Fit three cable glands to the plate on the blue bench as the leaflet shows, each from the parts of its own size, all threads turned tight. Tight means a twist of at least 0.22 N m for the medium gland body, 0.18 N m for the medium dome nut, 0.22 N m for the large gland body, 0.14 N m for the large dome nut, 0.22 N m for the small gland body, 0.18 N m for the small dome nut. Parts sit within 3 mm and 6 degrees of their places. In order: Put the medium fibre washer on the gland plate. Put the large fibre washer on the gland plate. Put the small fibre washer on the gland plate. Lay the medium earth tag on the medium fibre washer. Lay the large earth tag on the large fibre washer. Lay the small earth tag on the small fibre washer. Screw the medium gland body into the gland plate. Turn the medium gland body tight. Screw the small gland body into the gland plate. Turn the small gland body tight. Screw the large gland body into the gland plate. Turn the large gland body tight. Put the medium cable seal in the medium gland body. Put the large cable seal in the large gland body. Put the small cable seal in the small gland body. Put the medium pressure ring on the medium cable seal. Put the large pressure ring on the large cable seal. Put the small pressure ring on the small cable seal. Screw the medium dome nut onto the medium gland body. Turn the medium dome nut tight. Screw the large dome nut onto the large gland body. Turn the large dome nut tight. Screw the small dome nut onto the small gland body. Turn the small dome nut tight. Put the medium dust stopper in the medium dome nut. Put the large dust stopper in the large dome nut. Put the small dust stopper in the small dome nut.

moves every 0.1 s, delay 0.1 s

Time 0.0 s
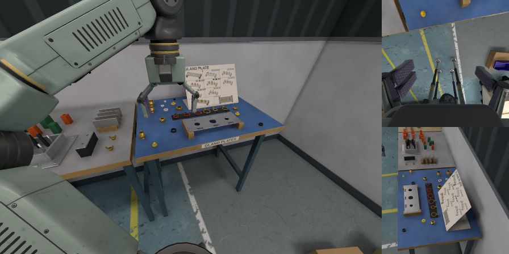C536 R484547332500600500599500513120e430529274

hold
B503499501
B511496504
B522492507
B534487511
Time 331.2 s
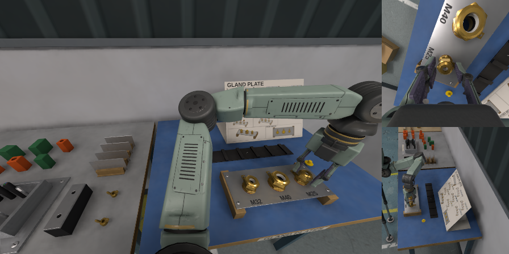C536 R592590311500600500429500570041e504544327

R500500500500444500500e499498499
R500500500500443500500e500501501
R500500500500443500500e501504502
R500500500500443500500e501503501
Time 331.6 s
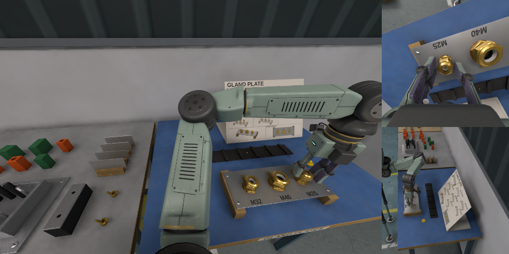C536 R592590311500600500400500497041e504545327

R500500500500447500500
R500500500500466500500
hold
hold
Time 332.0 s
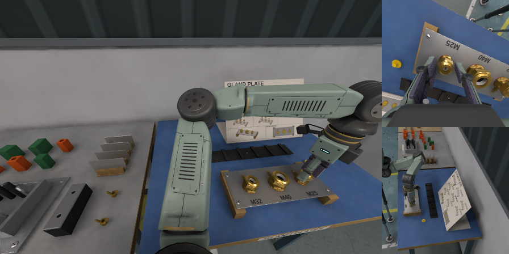C536 R592590311500600500414500449041e504542326

hold
R500499499500506500486
R500500500500512500500
R500500500500522500500
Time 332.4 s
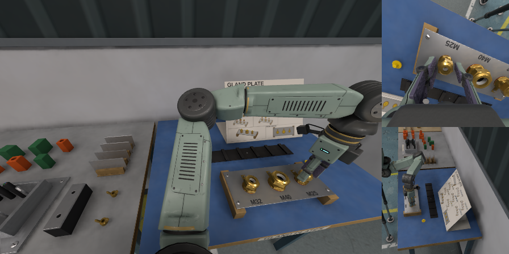C536 R592589311500600500410500456036e504543327

R500500500500531500500
R500500500500542500500e505518508
R500500500500551500500
R500500500500555500500
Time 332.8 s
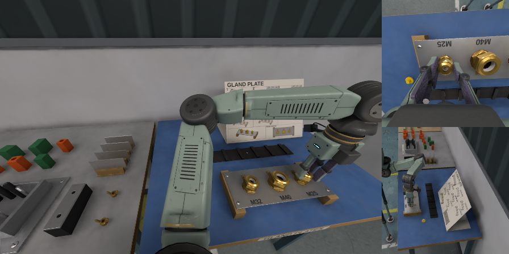C536 R591590311500600500401500511031e506550329

R500500500500558500494
R500500500500557500500e502505501
R500500500500556500500
R500500500500557500500e499497499
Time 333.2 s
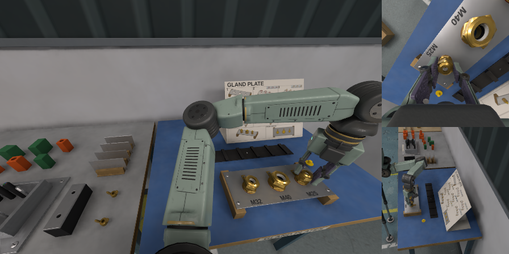C536 R591589311500600500448500586031e507553330

R500500500500557500500
R500500500500558500500e499498500
R501500500500557500500e500499500
R501500500500557500500e500501500
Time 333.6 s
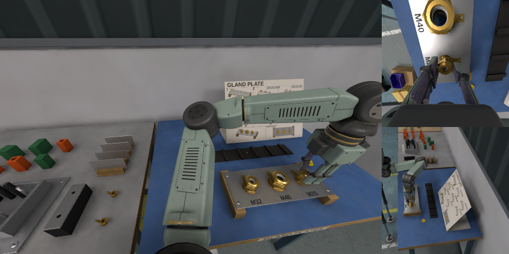C536 R591590311500600500518500598031e507553330

R501500500500557500500e500501500
R500500500500558500500
R500500500500556500500e499499500
R501500500500557500500e499497499
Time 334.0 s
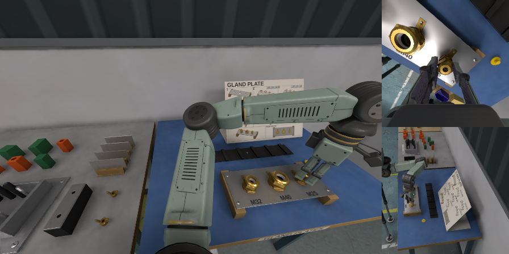C536 R591590311500600500584500554031e507554331

R501500500500557500500e498493498
R501500500500557500500
R500500500500557500500e500500500
R500500500500558500500e500498499
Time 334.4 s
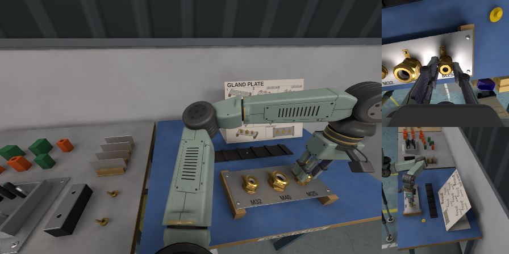C536 R591590311500600500597500475031e507554331

R500500500500557500500e500501500
R501500500500556500500e500500500
R500500500500557500500
R500500500500556500500
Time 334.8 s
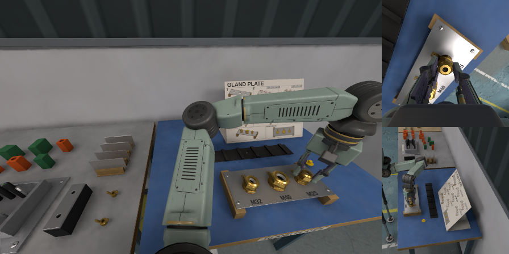C536 R592590311500600500549500413031e507554331

R500500500500553500500e502501500
R500500500500535500500
R500500500500514500500e497493498
hold
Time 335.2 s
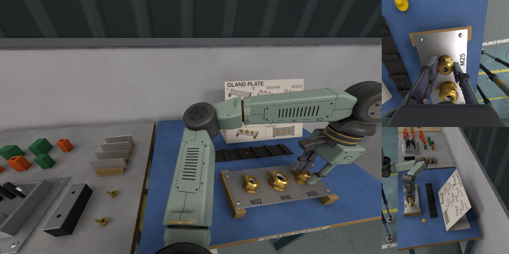C536 R591590311500600500500500400031e507554331

hold
R500500500500494500510
R500500500500487500500
R500500500500478500500
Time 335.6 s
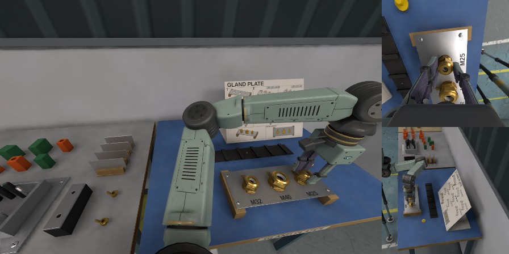C536 R591590311500600500508500400037e507553330

R500500500500469500500
R500500500500459500500
R500500500500451500500
R500500500500448499500
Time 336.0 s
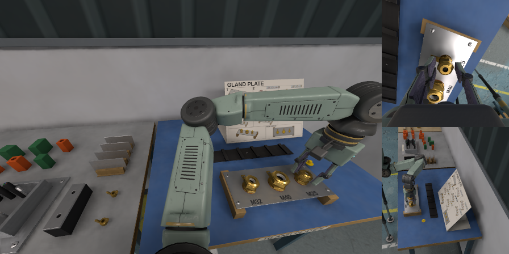C536 R592590311500600500567500426041e505548329

R500500500500447500500e496489496
R500500500500447500500e499495498
R501500500500447500500e501500500
R500500500500447500500e500500500
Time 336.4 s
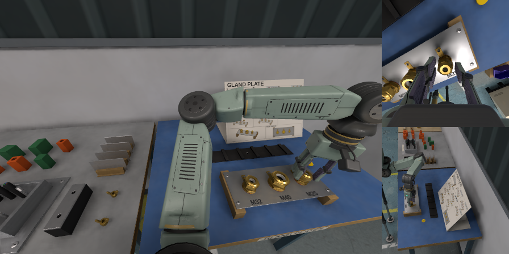C536 R591590311500600500598500483041e504545327

R500500500500446500500e500502501
R500500500500445500500e500501500
R500500500500447500500e499498499
R500500500500447500500e499499500
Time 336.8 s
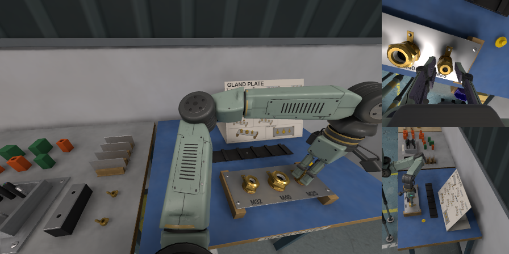C536 R592590311500600500583500556041e504545327

R500500500500446500500e498499500
R500500500500446500500e500502501
R500500500500447500500e500500500
R500500500500446500500e500502501
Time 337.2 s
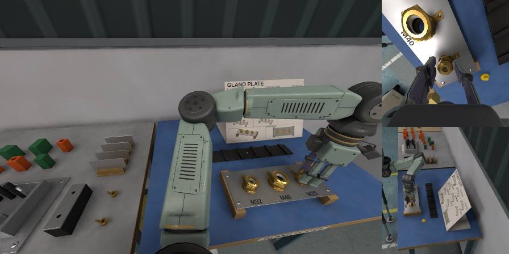C536 R592590311500600500520500598041e504545327

R500500500500447500500
R500500500500446500500e500501500
R500499500500447500500e500500500
R500500500500447500500e501504502
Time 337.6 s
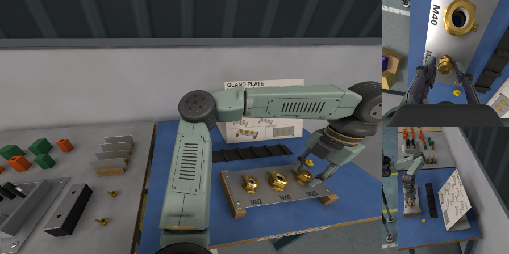C536 R592590311500600500446500584041e504545327

R500500500500451500500e500499500
R500501499500468500500
R500500500500488500500
hold
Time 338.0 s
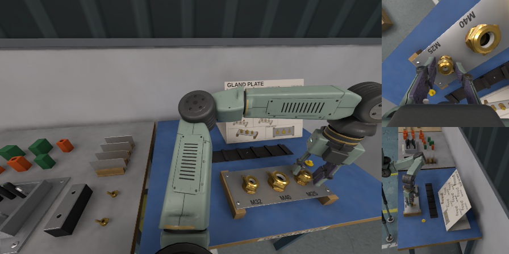C536 R591590311500600500414500550041e504544327

hold
R500500500500506500482
R500500500500513500500
R500500500500522500500
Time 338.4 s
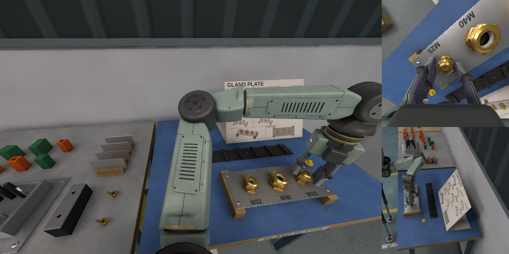C536 R591590311500600500420500560034e504545327

R500500500500531500500
R500500500500541500500
R500500500500549500500
R500500500500553500500
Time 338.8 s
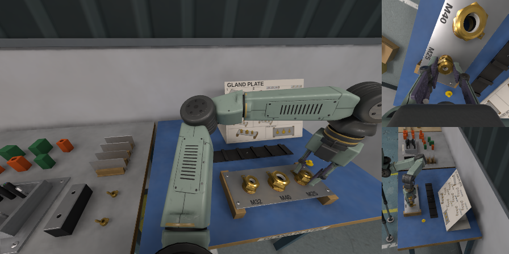C536 R591590311500600500461500592031e506550329

R500500500500553500500e504510503
R500500500500554500490e501504501
R500500500500554500500
R500500500500554500500e500500500
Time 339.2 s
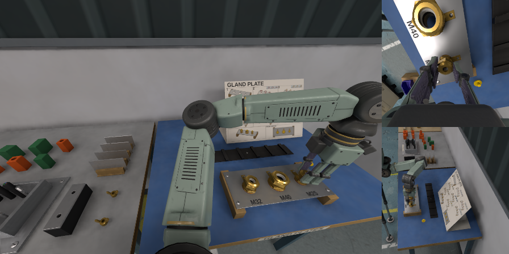C536 R592590311500600500537500593031e507554331

R500500500500553500500
R500500500500553500500e498499500
R500500500500554500500e498499500
R500500500500554500500e499500500
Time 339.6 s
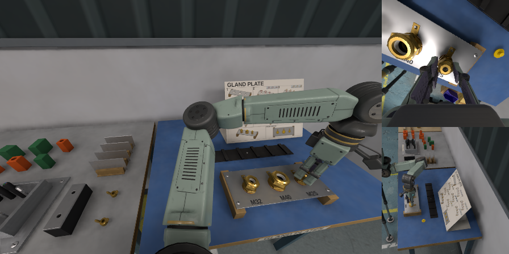C536 R591590311500600500591500542031e507553330

R500500500500554500500e498499500
R500500500500554500500
R500500500500555500500e498497499
R501500500500554500500
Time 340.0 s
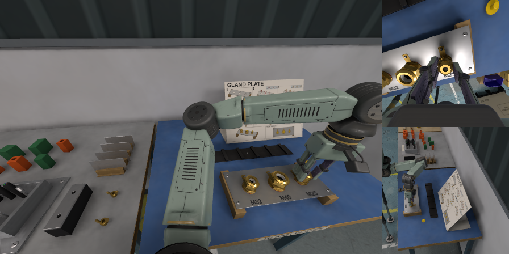C536 R591590311500600500594500465031e507554330

R501500500500553500500e499497499
R501500500500554500500e499498500
R501500500500553500500
R501500500500547500500
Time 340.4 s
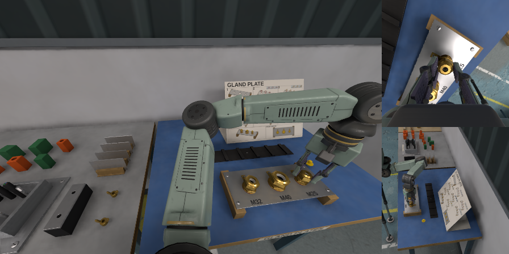C536 R591590311500600500543500410031e507554331

R501500500500538500500
R501500500500528500500
R501500500500519500500e498497499
R500500500500511499500
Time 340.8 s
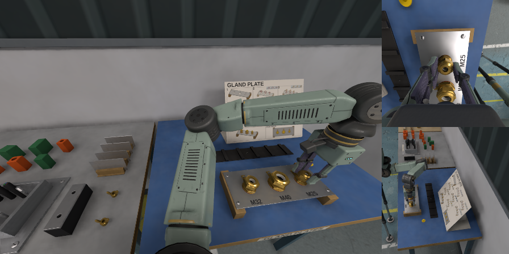C536 R591590311500600500505500400031e508556331

hold
R500500500500503500500
hold
hold
R500500500500502500510
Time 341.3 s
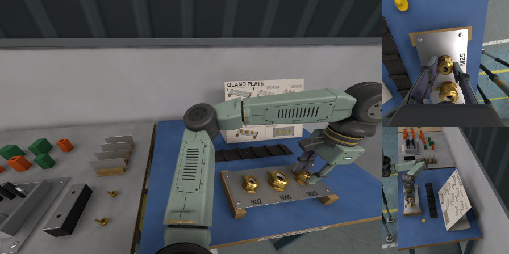C536 R591590311500600500502500400031e507556331

R500500500500502500508
hold
hold
R500498500
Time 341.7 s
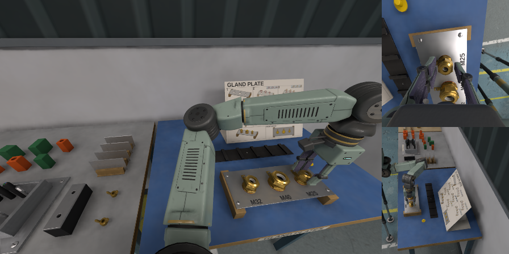C536 R591590311500600500500500400039e507556331

R500487500
R502476501500499500500
R510477507500494500500
R519485515500489500500
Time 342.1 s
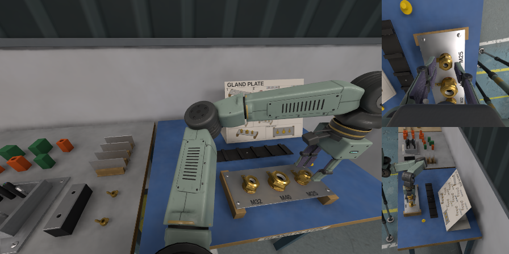C536 R593583312500600500503500400039e510552330

R526498521500485500500
R528508523500483500500
R529514523500483500500
R529516524501483500500
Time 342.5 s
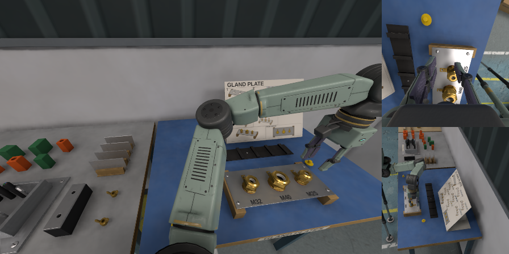C536 R604584321500600499526499403039e519551327

R529518523501482499500
R528518523501482499500
R528519523500482499500
R527520522500483499500
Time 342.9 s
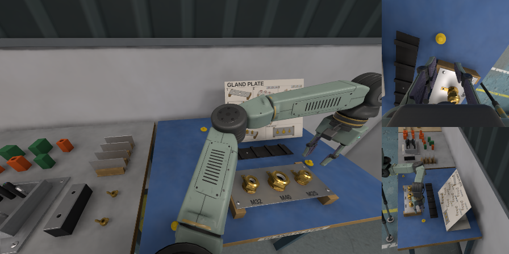C536 R616591331500600499549499413039e529554325

R522522518501487500500
R517521514501491500500
R511514508
hold
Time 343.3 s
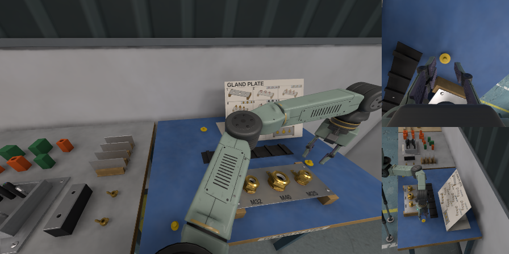C536 R623599337500600499561500421039e536558323

hold
hold
hold
R500507500500500500486
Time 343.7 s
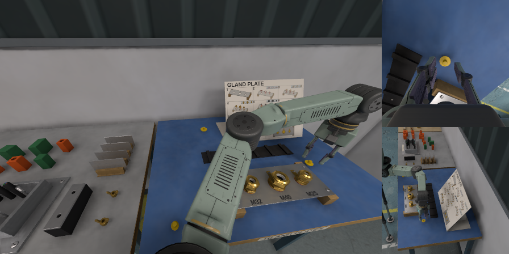C536 R623599337500600500561500421039e536558323

R499513500
R499515500
R500511500
R500507500
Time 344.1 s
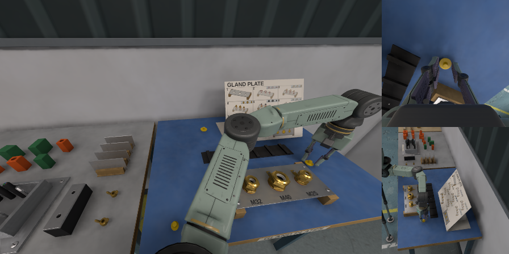C536 R623604337500600500561500421025e535560324

R500503500
hold
hold
R500500500500500500483
hold
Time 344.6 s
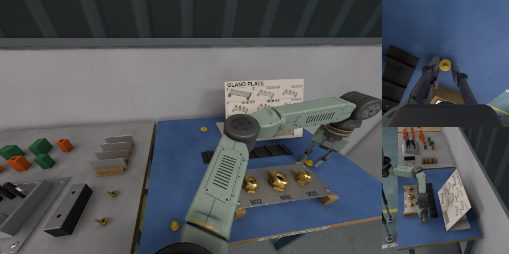C536 R623605337500600500561500421024e535561324

hold
hold
hold
hold
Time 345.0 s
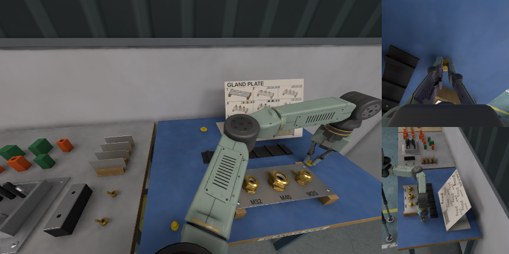C536 R623605337500600500561500421009e535561324

R500495500
R500487500
R498475499501498499500
R493465497501494500500
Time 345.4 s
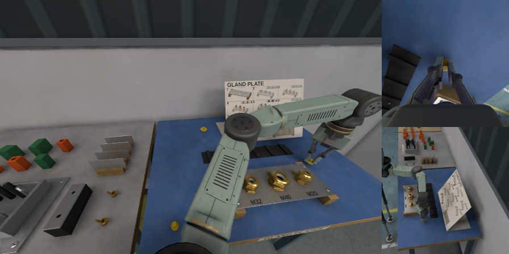C536 R623600337500600500562500421009e535558324

R483461493500490500500
R471464488499487500500
R460473484500486500500
R453483482500486500500
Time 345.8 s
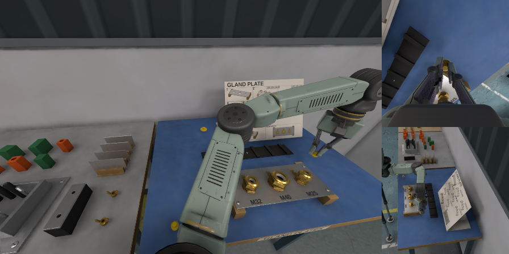C536 R609584331501600501576500435009e525550325

R451489480499486501500
R450492480499486501500
R451493479499486501500
R449493479499485500500
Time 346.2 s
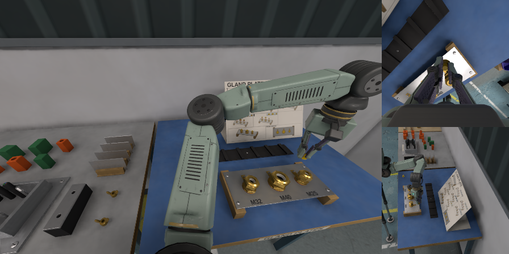C536 R589581323501600501587500451009e505546328

R450493480499486500500
R450493480499486501500e452489493
R450493479499486501500
R450493479499486501500
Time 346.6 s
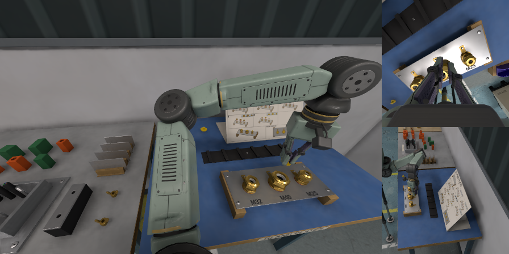C536 R571578315501600501595500468009e484542325

R450495480499486501500
R451497480499486501500
R456504482499488501500
R466512486499491501500
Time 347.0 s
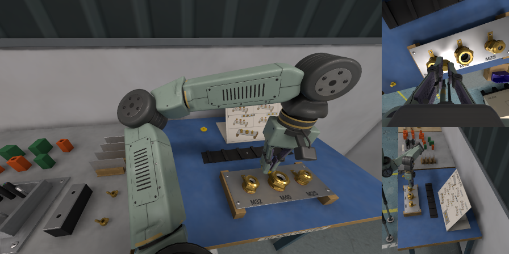C536 R551577307500600502599500486009e465542320

R480514492499495500500
R491509496
R498502499
R500500500499500501500
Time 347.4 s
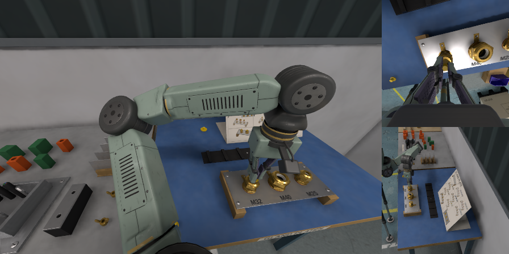C536 R545581305501600501600499491009e459544318

hold
hold
R501503500
R501505500
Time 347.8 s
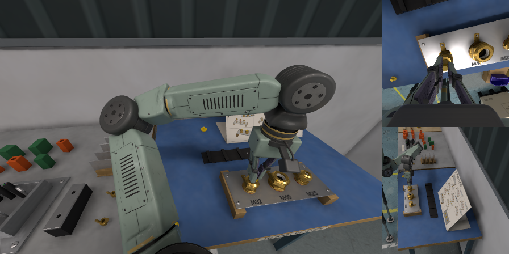C536 R546581305500600500600500491009e460544319

R501505500
R501503500
R500504500
R500506500
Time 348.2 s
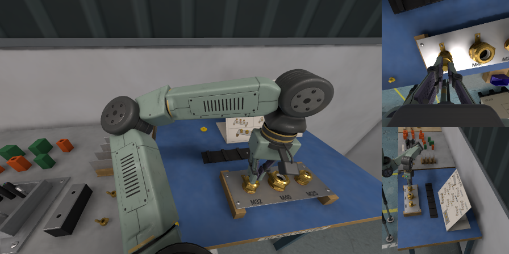C536 R546583305500600500600500491009e460545319

R500505500
hold
R500500500
hold
R500500500500500500516
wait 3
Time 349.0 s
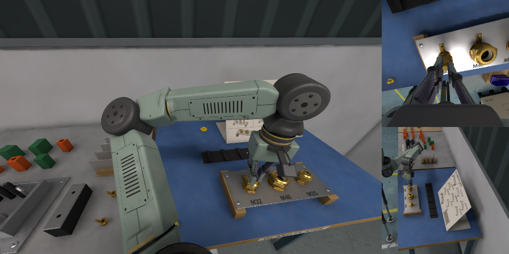C536 R546585305500600500600500491009e459545319

hold
hold
hold
hold
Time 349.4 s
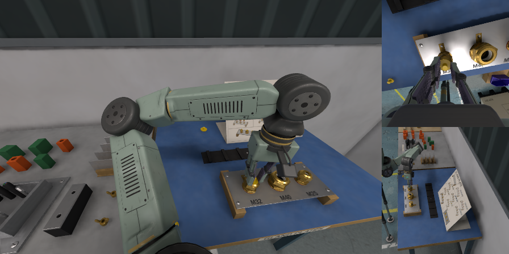C536 R546585305500600500600500491026e459545319

R500498500
R500491500
R499484503
R495484517500499500500
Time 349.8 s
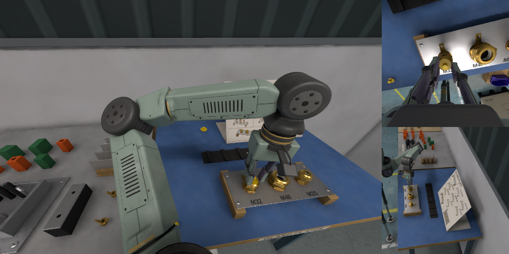C536 R546582305500600500600500491025e460544319

R490491533500497500500
R486500546500496500500e487510498
R484507551500496500500
R483510553500496500500
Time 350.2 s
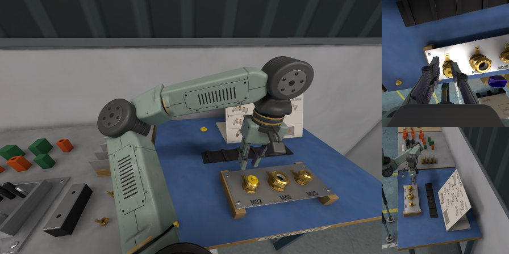C536 R542579320500600500600500495026e455548318

R483512552500496500500e489506496
R483512552501497501500e491496493
R483511554501496501500e494499496
R484511554501496500500e499506502
